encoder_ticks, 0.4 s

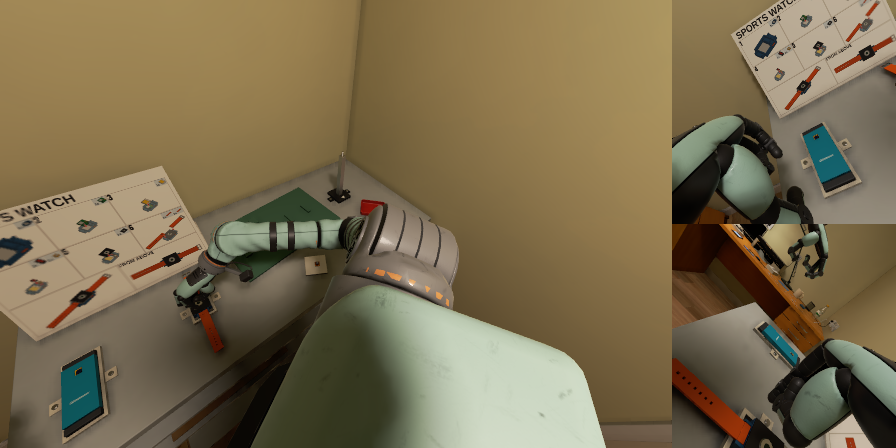R joints 17 43 -25 107 89 -62 -19, 427 -157 887, 11 23 -97, 45 86 25, 0, tips 18 37 68, 15 40 104, 5 36 63. L joints 42 56 -43 117 71 -73 71, 467 145 973, -7 -23 -97, -96 28 0, 22, tips 13 -15 91, 13 -63 92, 5 -37 62. Torso joints 312. Base. Head -67 46. Camera 55 -74 1441, 23 -64 -74, -92 -39 6
2241,2542,1767,3269,3065,1348,1835,0,18,37,68,15,40,104,5,36,63,2527,2687,1555,3376,2852,1216,2854,22,13,-15,91,13,-63,92,5,-37,62,312,0,0,2048,1286,2572

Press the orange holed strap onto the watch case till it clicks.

2244,2602,1777,3400,3053,1319,1976,0,18,37,68,15,40,105,5,36,62,2527,2687,1554,3375,2851,1216,2854,23,13,-15,90,13,-63,92,5,-37,62,312,0,0,2048,1287,2572
